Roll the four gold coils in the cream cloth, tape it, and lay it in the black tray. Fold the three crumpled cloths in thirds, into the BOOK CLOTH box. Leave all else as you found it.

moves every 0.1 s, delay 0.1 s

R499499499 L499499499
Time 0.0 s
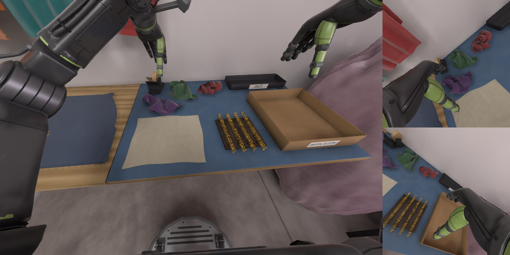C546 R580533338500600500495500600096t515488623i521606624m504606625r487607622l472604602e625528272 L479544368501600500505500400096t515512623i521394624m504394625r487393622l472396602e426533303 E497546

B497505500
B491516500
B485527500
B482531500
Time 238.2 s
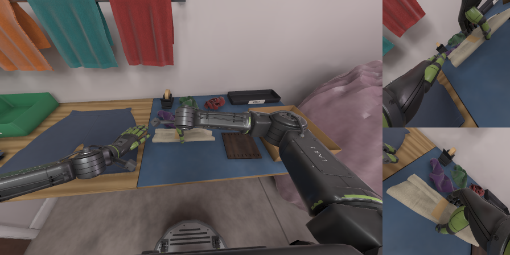C546 R496617350500600500491500600063t515504624i521583625m504582625r487581622l472590609e574568312 L448618329506595530481531407030t556396574i526356597m504346602r482355597l460375583e376564253 E497546

R501497500
R501498499
hold
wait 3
B501498500
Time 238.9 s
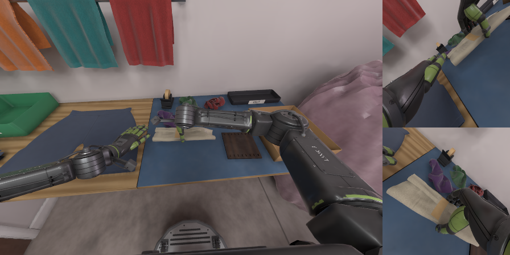C546 R496616350500600500491500600063t515504624i521583625m504582625r487581622l472590609e574567312 L448618329506595530482531407030t556396574i526356597m504346602r482355597l460375583e376564253 E497546

B503497500
B504496500
B504495500
B505493500
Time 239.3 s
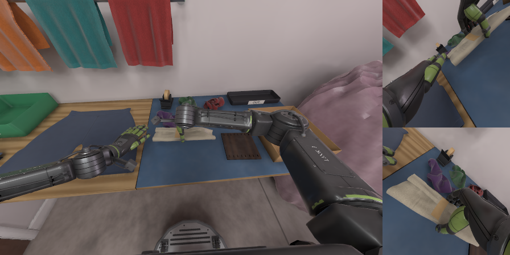C546 R497616351500600500491500600063t515504624i521583625m504582625r487581622l472590609e574567311 L448618329506595530481531407030t556396574i526356597m504346602r482355597l460375583e376564253 E497546

B506493500
B506492500
B506492500
B506492500
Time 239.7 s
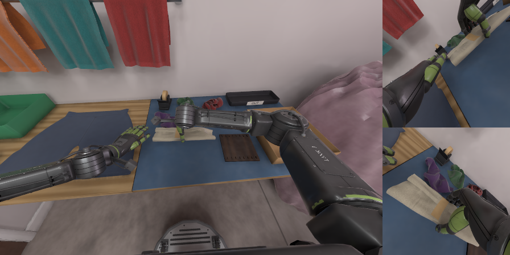C546 R497616350500600500491500600063t515504624i521583625m504582625r487581622l472590609e574567311 L448618329506595530481531407030t556396574i526356597m504346602r482355597l460375583e375564253 E497546

B506492500
B506492500
B506493500
B506494500
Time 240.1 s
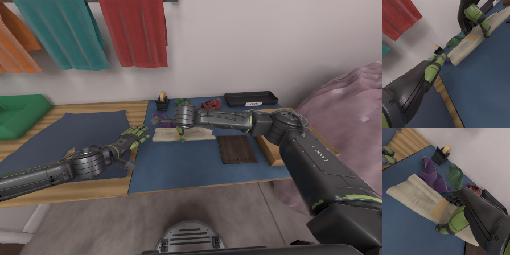C546 R496616350500600500491500600063t515504624i521583625m504582625r487581622l472590609e573567311 L448618329506595530481531407030t556396574i526356597m504346602r482355597l460375583e375564253 E497546

B505494500
B504495500
B503496500
B502497500
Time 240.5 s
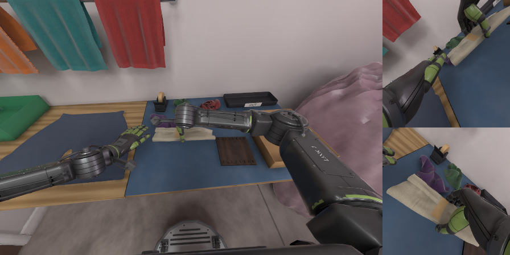C546 R496616350500600500491500600063t515504624i521583625m504582625r487581622l472590609e574567311 L448618329506595530481531407030t556396574i526356597m504346602r482355597l460375583e375564253 E497546

hold
hold
B501499500
B502498500
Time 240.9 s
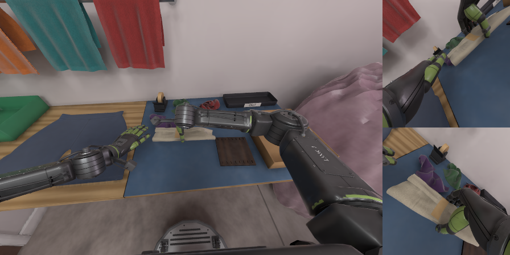C546 R496616350500600500491500600063t515504624i521583625m504582625r487581622l472590609e574567312 L448618329506595530481531407030t556396574i526356597m504346602r482355597l460375583e376564253 E497546

B503496500
B504495500
B505494500
B505493500
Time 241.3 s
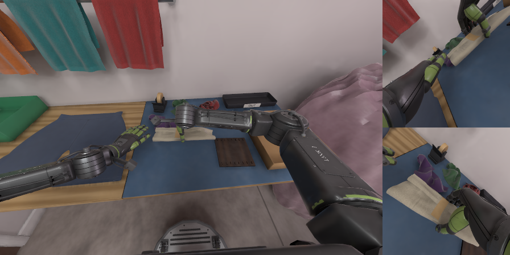C546 R497616351500600500491500600063t515504624i521583625m504582625r487581622l472590609e574567311 L448618329506595530482531407030t556396574i526356597m504346602r482355597l460375583e376564253 E497546

B505493500
B506493500
B507492500
B506492500
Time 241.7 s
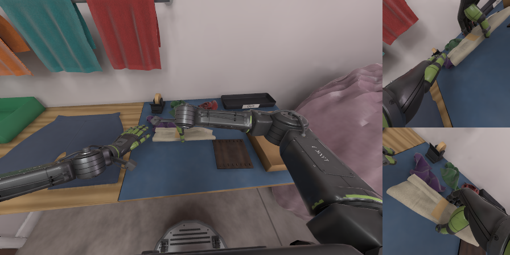C546 R496616350500600500491500600063t515504624i521583625m504582625r487581622l472590609e574567311 L448618329506595530481531407030t556396574i526356597m504346602r482355597l460375583e375564253 E497546

B506492500
B506492500
B506493500
B505494500
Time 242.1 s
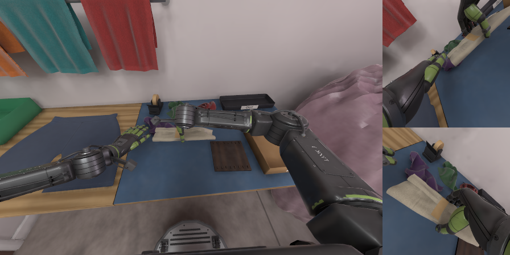C546 R496616350500600500491500600063t515504624i521583625m504582625r487581622l472590609e573567311 L448618329506595530481531407030t556396574i526356597m504346602r482355597l460375583e375564253 E497546

B504495500
B503495500
B502497500
B502498500
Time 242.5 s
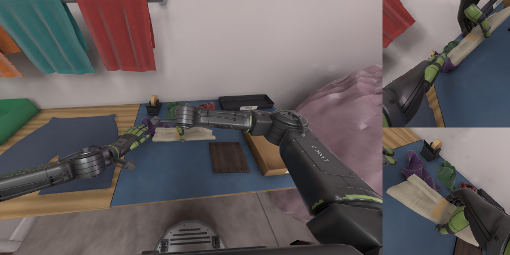C546 R496616350501600500491500600063t515504624i521583625m504582625r487581622l472590609e574567311 L448618329506595530482531407030t556396574i526356597m504346602r482355597l460375583e376564253 E497546

hold
hold
B501498500
B502497500
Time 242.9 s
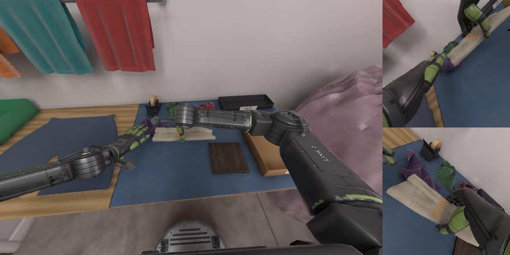C546 R496616350501600500491500600063t515504624i521583625m504582625r487581622l472590609e574567312 L448618329506595530482531407030t556396574i526356597m504346602r482355597l460375583e376564253 E497546

B504495500
B504494500
B505494500
B506493500
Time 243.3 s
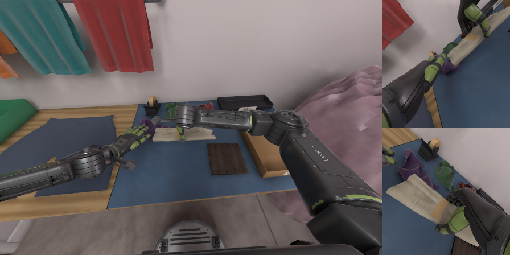C546 R497616350500600500491500600063t515504624i521583625m504582625r487581622l472590609e574567311 L448618329506595530481531407030t556396574i526356597m504346602r482355597l460375583e375564253 E497546

B506492500
B506492500
B506492500
B506492500
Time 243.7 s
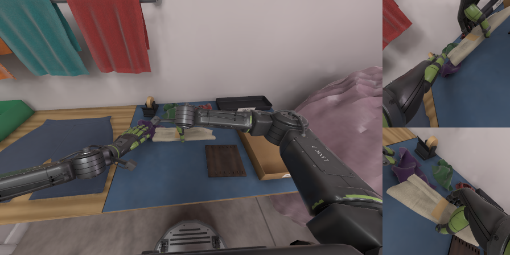C546 R496616350500600500491500600063t515504624i521583625m504582625r487581622l472590609e573567311 L448618329506595530481531407030t556396574i526356597m504346602r482355597l460375583e375564253 E497546

B506493500
B506493500
B505493500
B505494500
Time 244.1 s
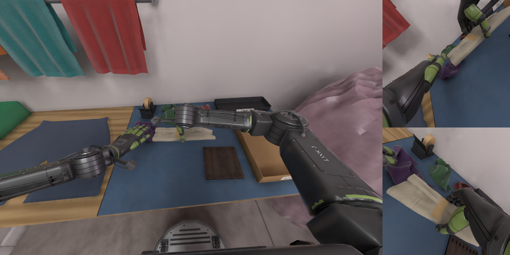C546 R496616350501600500491500600063t515504624i521583625m504582625r487581622l472590609e574567311 L448618329506595530481531407030t556396574i526356597m504346602r482355597l460375583e375564253 E497546

B504495500
B503496500
hold
hold
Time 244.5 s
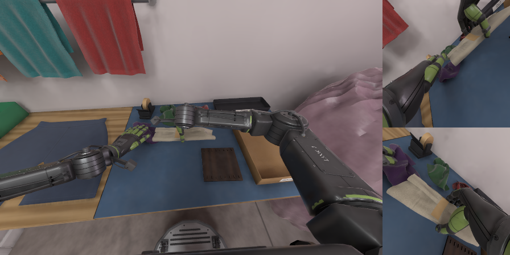C546 R496616350500600500491500600063t515504624i521583625m504582625r487581622l472590609e574567311 L448618329506595530481531407030t556396574i526356597m504346602r482355597l460375583e375564253 E497546

B501499500
hold
B502497500
B503496500
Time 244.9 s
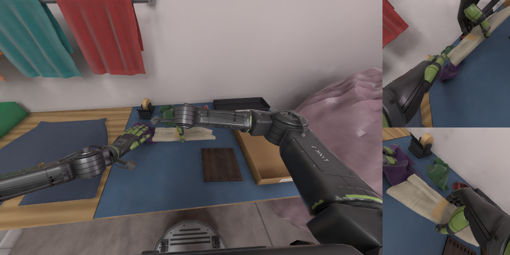C546 R496616350501600500491500600063t515504624i521583625m504582625r487581622l472590609e574567312 L448618329506595530482531407030t556396574i526356597m504346602r482355597l460375583e376564253 E497546

B504495500
B505494500
B506493500
B506493500
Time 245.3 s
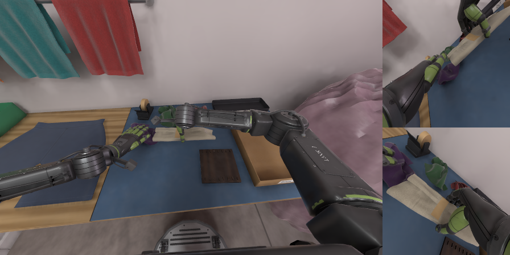C546 R497616351500600500491500600063t515504624i521583625m504582625r487581622l472590609e574567311 L448618329506595530481531407030t556396574i526356597m504346602r482355597l460375583e375564253 E497546

B506492500
B506492500
B506492500
B506492500
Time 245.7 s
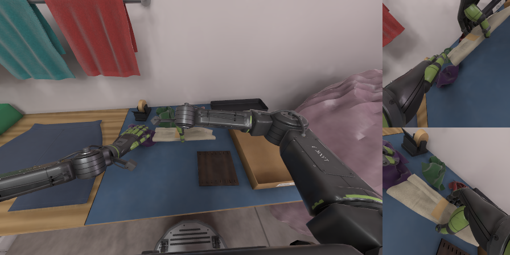C546 R496616350500600500491500600063t515504624i521583625m504582625r487581622l472590609e573567311 L448618329506595530481531407030t556396574i526356597m504346602r482355597l460375583e375564253 E497546

B506492500
B506493500
B505494500
B504495500
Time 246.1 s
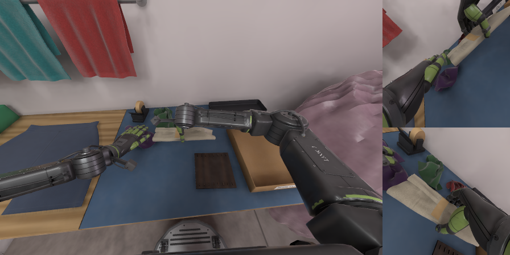C546 R496616350500600500491500600063t515504624i521583625m504582625r487581622l472590609e573567311 L448618329506595530481531407030t556396574i526356597m504346602r482355597l460375583e375564253 E497546

B503496500
hold
B501499500
hold
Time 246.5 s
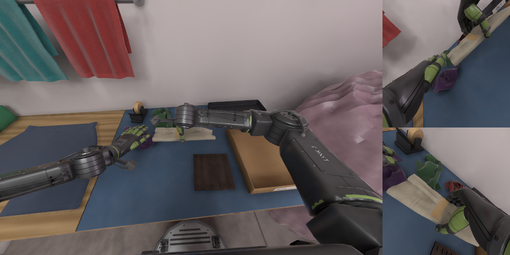C546 R496616350500600500491500600063t515504624i521583625m504582625r487581622l472590609e574567311 L448618329506595530481531407030t556396574i526356597m504346602r482355597l460375583e375564253 E497546

B501499500
B502498500
B503496500
B504495500
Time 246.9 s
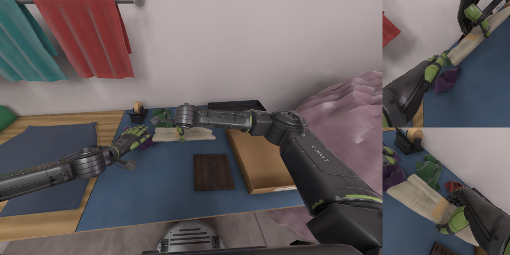C546 R497616350501600500491500600063t515504624i521583625m504582625r487581622l472590609e574567312 L448618329506595530482531407030t556396574i526356597m504346602r482355597l460375583e376564253 E497546

B504494500
B505493500
B506493500
B506493500
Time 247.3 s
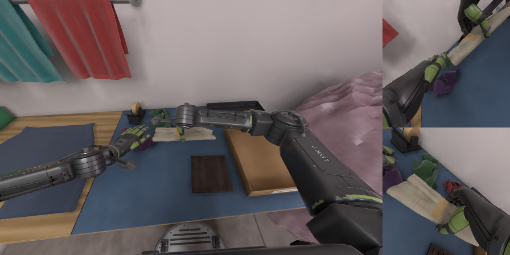C546 R497616350500600500492500600063t515504624i521583625m504582625r487581622l472590609e574567311 L448618329506595530481531407030t556396574i526356597m504346602r482355597l460375583e375564253 E497546

B506492500
B506492500
B507492500
B506492500
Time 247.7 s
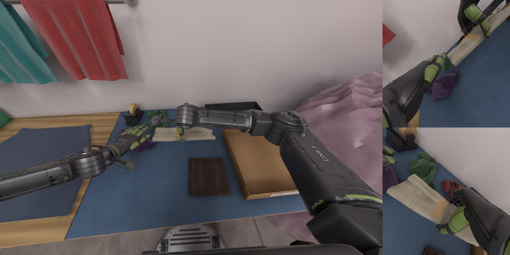C546 R496616350500600500491500600063t515504624i521583625m504582625r487581622l472590609e573567311 L448618329506595530481531407030t556396574i526356597m504346602r482355597l460375583e375564253 E497546

B506493500
B505494500
B504494500
B503495500
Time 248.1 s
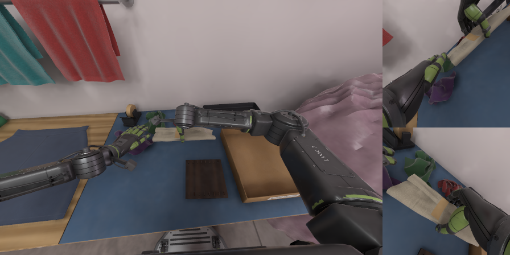C546 R496616350500600500491500600063t515504624i521583625m504582625r487581622l472590609e573567311 L448618329506595530481531407030t556396574i526356597m504346602r482355597l460375583e375564253 E497546

B503497500
B502498500
hold
hold
